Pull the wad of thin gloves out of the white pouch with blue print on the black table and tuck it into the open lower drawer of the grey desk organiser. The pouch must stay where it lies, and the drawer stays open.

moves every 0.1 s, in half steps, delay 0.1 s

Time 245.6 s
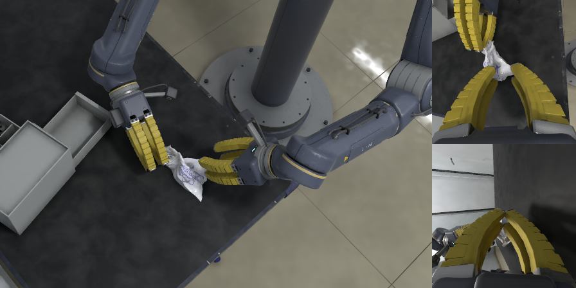C562 R503767372546538420482593533000e505724499 L531762374435570530554514583029e635732411

L490518486522470501500
L490516486522470501500
L490514486522472501500
L493510491514482500500
hold
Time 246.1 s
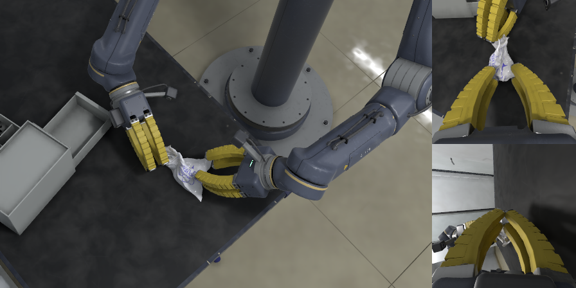C562 R503767372546538420482593533000e505724499 L529766371429565527535500594029e634735414

hold
L502500500
hold
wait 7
L494506501
L487514504e482506511
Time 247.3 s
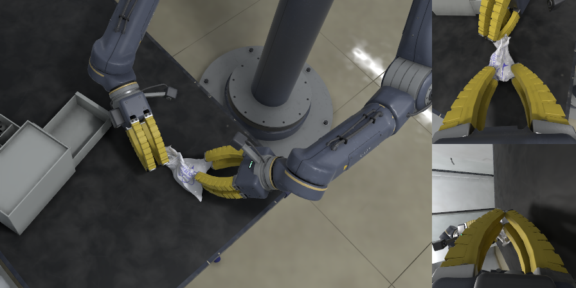C562 R503766372546538420482593533000e505724499 L529766371429565527535500594029e634735414

L481518505
L483518505
L488518502
L494518501
L498512502
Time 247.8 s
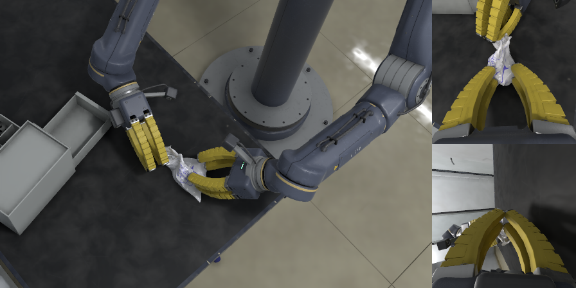C562 R503766372546538420482593533000e505724499 L525770372429565527535500594029e629736416

L500508502
hold
L500502500500500500490
L500502500500500500490
L500500500500500500490
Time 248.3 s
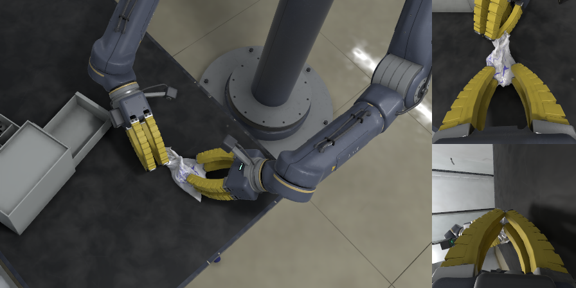C562 R503766372546538420482593533000e505724499 L525771372429565527535500594028e629736416

hold
L500500500502500500490
L500500500502500500490
L498500500500500500492
L498500500500500500494
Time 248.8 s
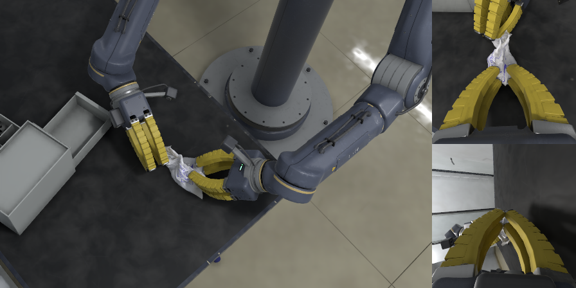C562 R503767372546538420482593533000e505724499 L525771372429564527535500594007e629736416

hold
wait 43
R500500500500500500522
hold
hold
hold
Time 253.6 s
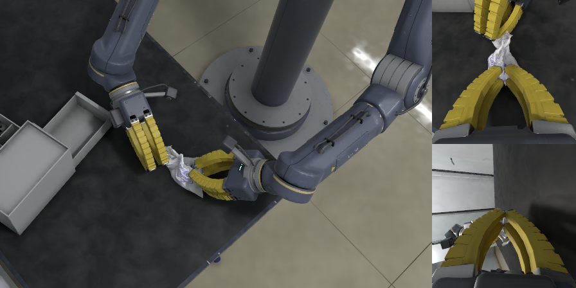C562 R503767372546538420482593533016e505724499 L525771372429564527535499594004e629736416

hold
hold
R496498501501500504500
R487494504504498511500
R481492507508496515500
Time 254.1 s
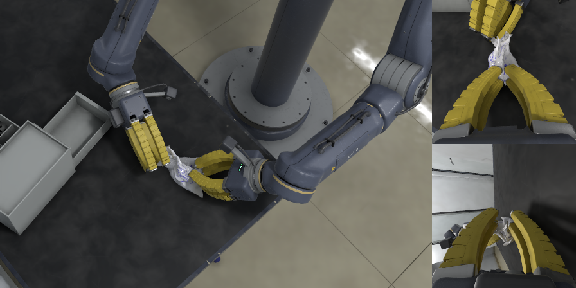C562 R502766373545540420478591534023e504723499 L525771372429564527535499594004e629736416

R478490509510494516500
R482484511511494520500
R484474514514492525500
R487466516518490529500
R487464516517490531500
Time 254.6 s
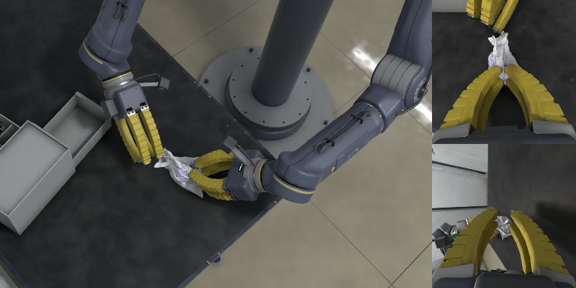C562 R498761376540557428459581542023e495718501 L525771372429564527535499594004e629736416

R495470517517492531492e459464504
R504480515516492529500
R515486510516492527500
R519490511516492525500
R519488511516492525500
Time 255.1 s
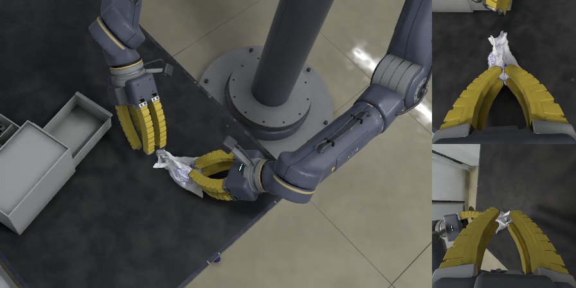C562 R499755380526577441436559549016e488711501 L525771372429564527535499594004e629736416

R516488513516492527500
R517488511516490527500
R517488511516492527500
R515492506514492525500
R514500498513494520500
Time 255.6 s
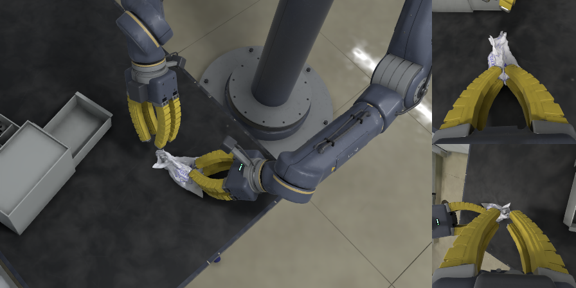C562 R503753382511588453421536550016e487705496 L525771372429564527535499594004e629736416

R514506490511494518500
R514506488509494518500
R509504491508496515500
hold
R502502498
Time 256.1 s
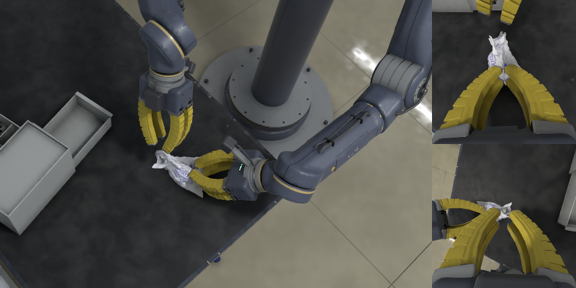C562 R506754380502591459416524549016e491702490 L525771372429564527535499594004e629736416

hold
hold
hold
R500508502511506492490
R499514504523512485500
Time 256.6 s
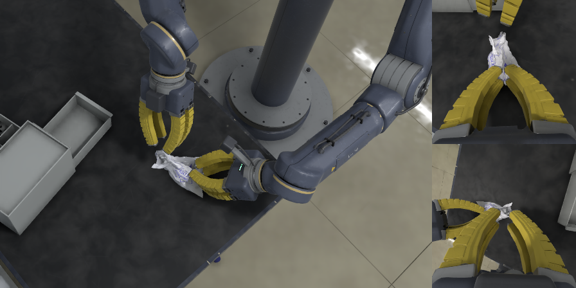C562 R506754380503592461417524551016e492701489 L525771372429564527535499594004e629736416

R499516504527516484500
R501516506527518484500
R501518506527518484500
R501516504527516484500
R504518503518510491500
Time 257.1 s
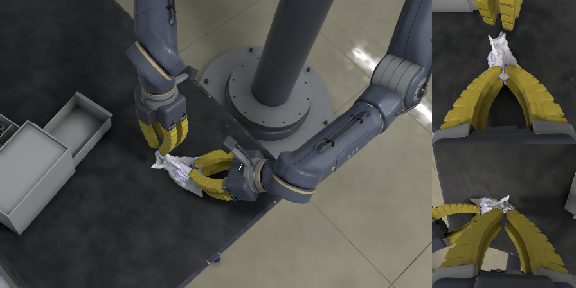C562 R506759381513598483430522568005e502694477 L525771372429564527535499594004e629736416

R506520499
R507522495
R505520493
R512518490
R512514490
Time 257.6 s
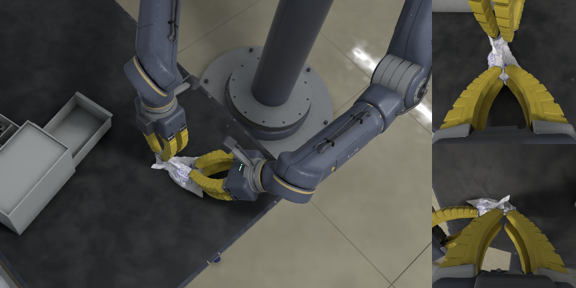C562 R508764380515598486431520570005e508693474 L525771372429564527535499594004e629736416

R511514494
R504514499
R502516502
R500516502
R501516504
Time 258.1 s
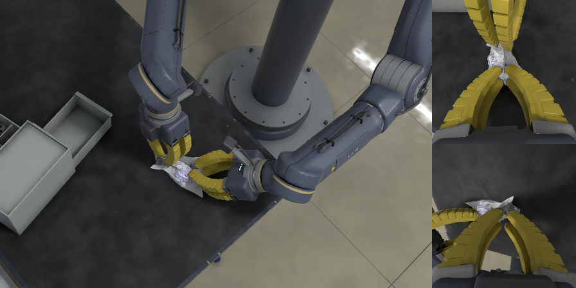C562 R509768380514598486431520570005e511693472 L525771372429564527535499594004e629736416

R499514506
R499514506
R499512506
R499508504
hold
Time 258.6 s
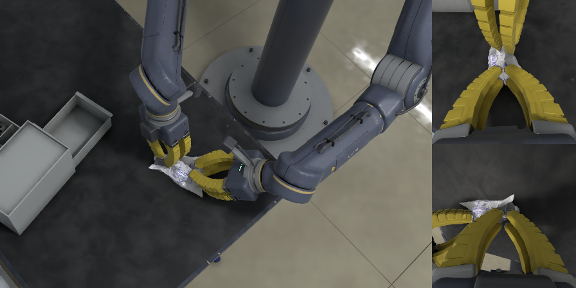C562 R509771381514598486431520570005e511696474 L525771372429564527535499594004e629736416

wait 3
R502502500500500500509
R502504502
R502506502
R500506502500500500516
hold
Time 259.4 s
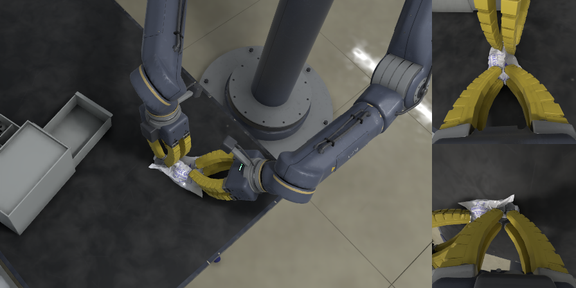C562 R509772381514598486431520570016e511696474 L525771372429564527535499594004e629736416

hold
hold
R502500500500500500505
hold
R500502500500500500506
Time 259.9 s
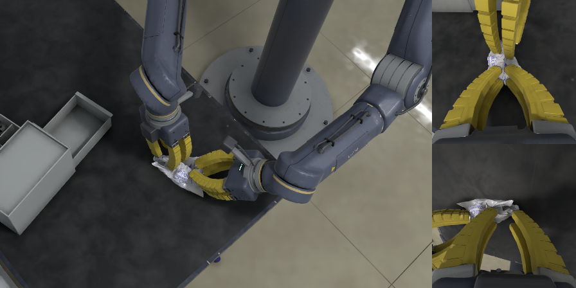C562 R510772381514598485431520570029e511696474 L525771372429564527535499594004e629736416

hold
R500500500500500500506
hold
R500502502
hold
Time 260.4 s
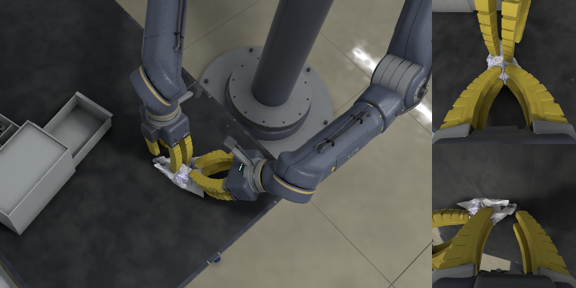C562 R509772382514598485431520570043e511696474 L525771372429564527535499594004e629736416

hold
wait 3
R500488500
R500478500
R500470500
R498474500498498500482
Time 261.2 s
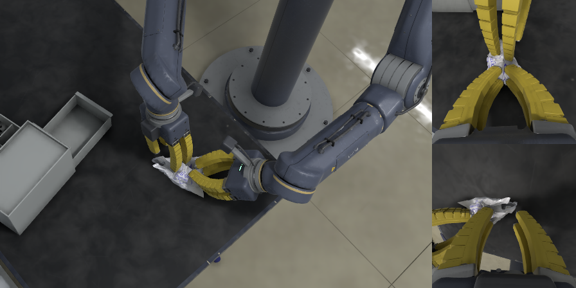C562 R509769382514598485431520570043e508696475 L525771372429564527535499594004e629736416

R494480489493488507500
R491488478488478514500
R494490471485472518500
R490492472485470520500
R488494472485470520500
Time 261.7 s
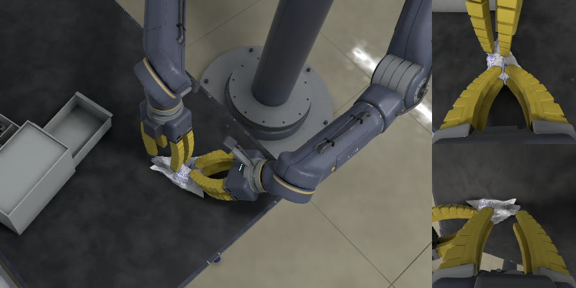C562 R508765377506597478418518554027e507696475 L525771372429564527535499594004e629736416

R492494472485472518500e491496503
R495496481488482512500
R497498493
hold
hold
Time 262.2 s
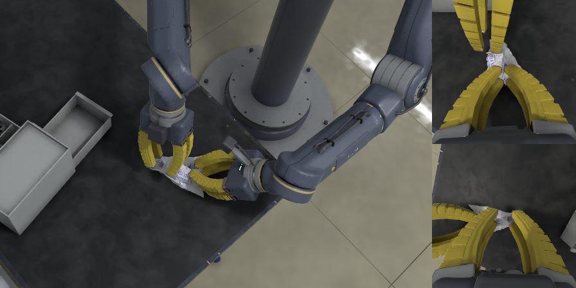C562 R506764373501596471410514541027e506695476 L525771372429564527535499594004e629736416

R498500500498494502480
R496500499495486505500
R496500501494484509500
R496502501494484509500
R496500499494484509500
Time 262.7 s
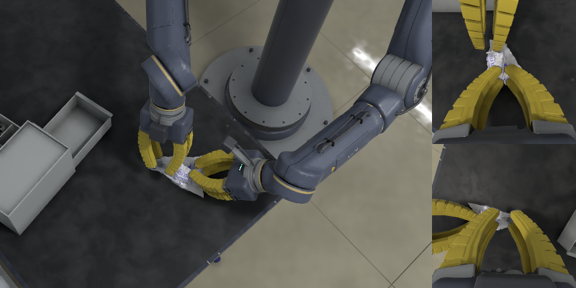C562 R506764373499595468406510531005e504697478 L525771372429564527535499594004e629736416

R494500499493484507500
R496498499493484507500
R494502499495484507500
R498508498497490506500
R500514500
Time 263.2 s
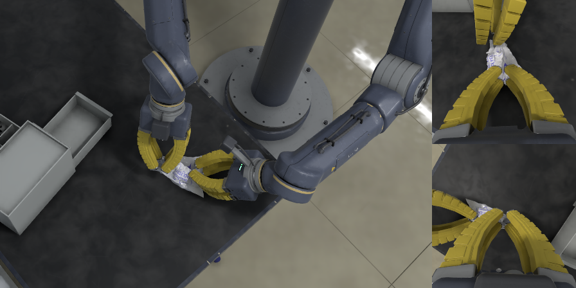C562 R505765373498593463402505518005e501698480 L525771372429564527535499594004e629736416

R502518500
R502518500
R502518500
R502516500498500500508
R502512500
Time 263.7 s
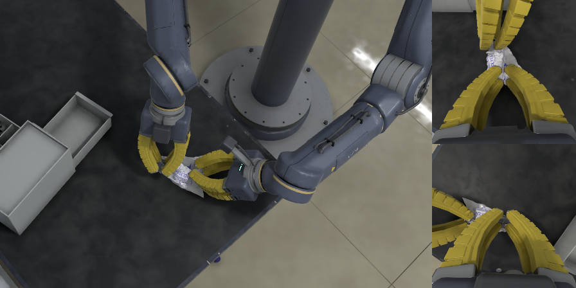C562 R505769373498593463402505518005e503700480 L525771372429564527535499594004e629736416

R504506501
R504502499
R504500499500500500511
R504500499
R504500499
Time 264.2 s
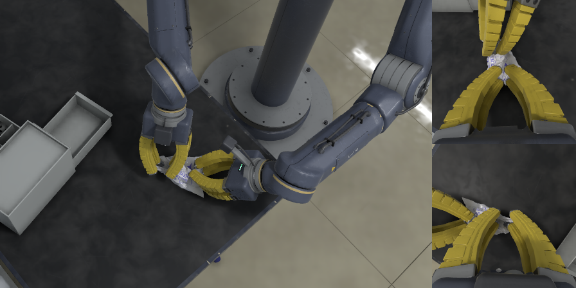C562 R506770373498593462402505518017e504701480 L525771372429564527535499594004e629736416

R506502499
R504502499500500500505
R504500499
R504500499
hold
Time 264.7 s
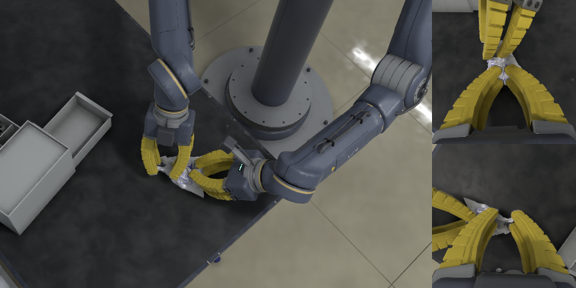C562 R507770372498593462402505518024e505701480 L525771372429564527535499594004e629736416

hold
hold
R500492500
R500482500
R500476500
R500478500500498500492
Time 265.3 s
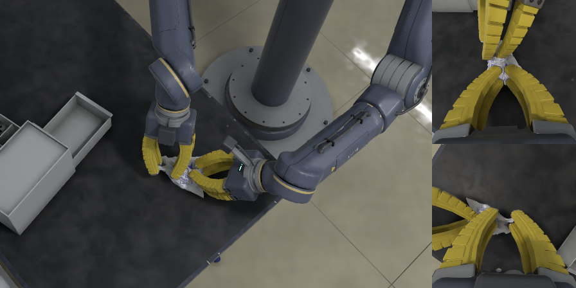C562 R508767372498593462402505518024e503700480 L525771372429564527535499594004e629736416

R498484500498488498500
R496490499497476495500
R496496497497470493500
R498496498495468493500
R498496498495468493500
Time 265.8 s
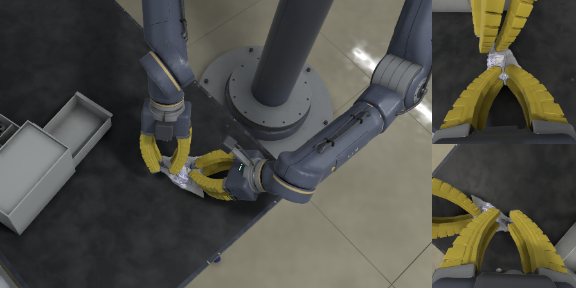C562 R507765372509591460400509499017e501699481 L525771372429564527535499594004e629736416

R496496499495468493500
R498496498495470493500
R498496500495472493500
R500498500497480495500
hold
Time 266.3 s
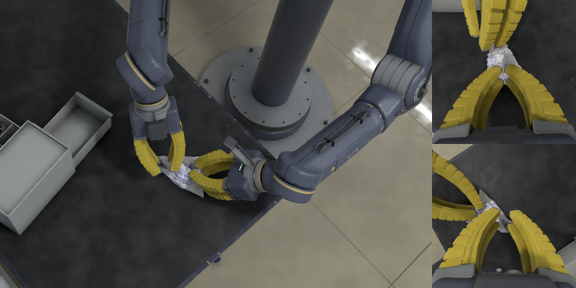C562 R506764372524589461405514474017e502698480 L525771372429564527535499594004e629736416

hold
hold
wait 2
R498504500500500500489
R496508501
R498510502
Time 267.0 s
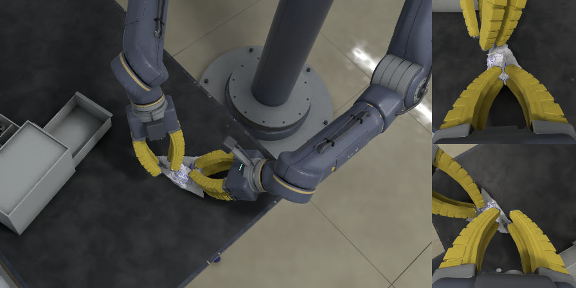C562 R506764372524589461405514473017e502698479 L525771372429564527535499594004e629736416

R498508502
R498508502
R498510502
R498514502
R500516500
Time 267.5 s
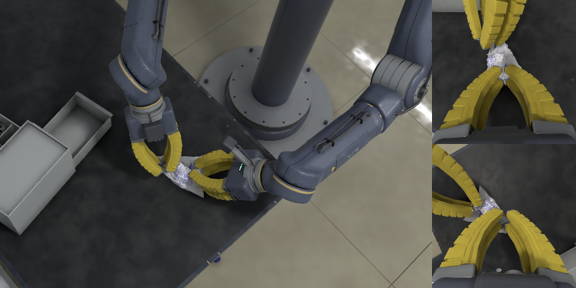C562 R506767372524589461405514473005e503699479 L525771372429564527535499594004e629736416

R500518500
R500518498500500502508
R502512500
R506504501
R506500501
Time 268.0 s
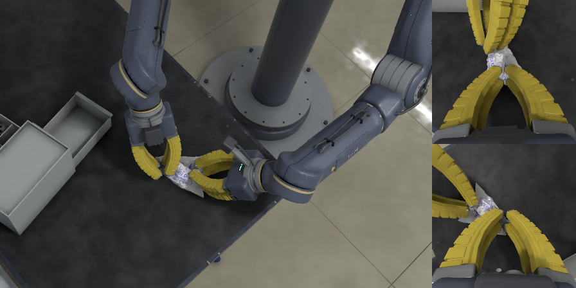C562 R506771372524589461405514473015e505700479 L525771372429564527535499594004e629736416

R506500501
R506500501
R504500503500500500506
R506500501
R506502501500500498503
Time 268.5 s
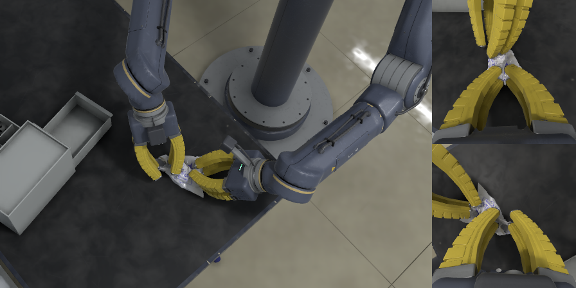C562 R507770373524589461405513473022e505701480 L525771372429564527535499594004e629736416

R506502501
hold
hold
R502500502
hold
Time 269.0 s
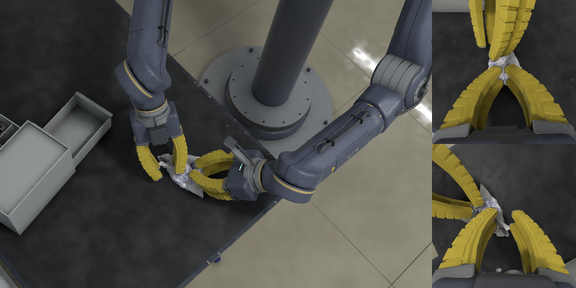C562 R508771373524589461405514473026e505701480 L525771372429564527535499594004e629736416

R500500500
hold
hold
R498488500
R498476500
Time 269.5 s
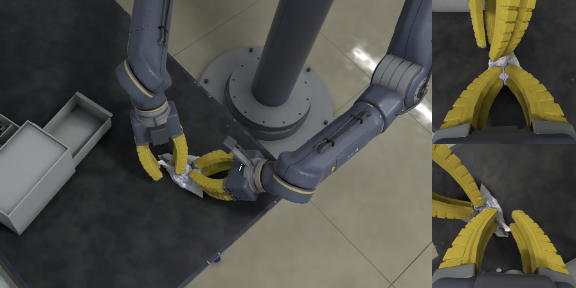C562 R508770373524589461405514473026e504701480 L525771372429564527535499594004e629736416

R496468499e479486503
R496470499502504502496
R494478499503516507500
R493490503506528511500
R491498505506534513500
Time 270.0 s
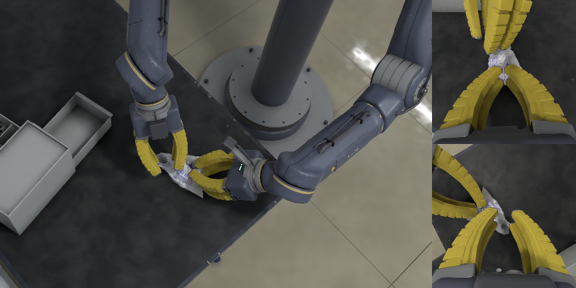C562 R507764373516591461402511483024e500699481 L525771372429564527535499594004e629736416

R489498504506536513500
R491498503506536513500
R491498503508538513500
R493498503508538513500
R491496505508538513500
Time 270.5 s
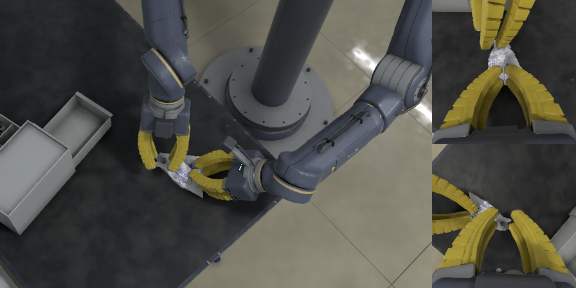C562 R505764374496593464401500513024e501698480 L525771372429564527535499594004e629736416

R491496505506536513500
R493498505506534513500
R495500503505522509500
hold
hold
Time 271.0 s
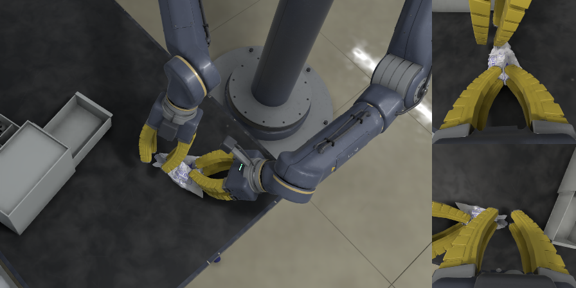C562 R503763375478593472408490538024e506696476 L525771372429564527535499594004e629736416

hold
R496510512500512498500
R493518519498522498500
R494522515498518498500
R497518506
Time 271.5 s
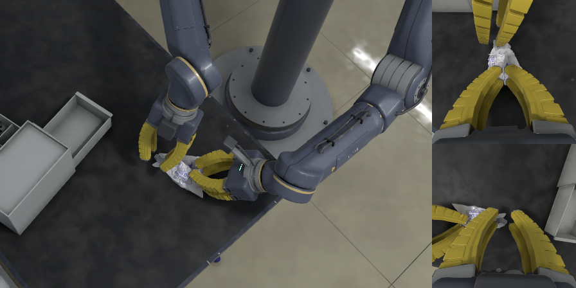C562 R502766377476594474412491547024e505698478 L525771372429564527535499594004e629736416

R500518500
R502518500
R507512497
R511504494
R513500492
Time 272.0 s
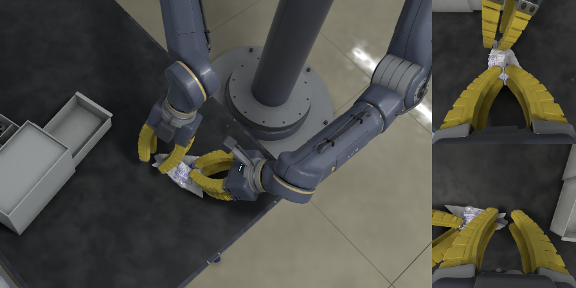C562 R503769377477594474412491547024e508699477 L525771372429564527535499594004e629736416

R513500492
R513500492
R513500494
R513500494
R513500494
